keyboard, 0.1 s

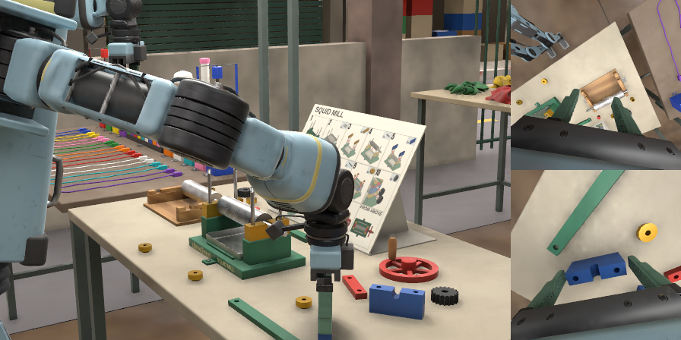R 105 508 1146, -1 100 0, 9 0 100, 110. L -314 225 1831, 0 100 0, 25 0 97, 58. Base. Camera 544, 0 23 97, 100 2 0

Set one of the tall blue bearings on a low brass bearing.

R> x40
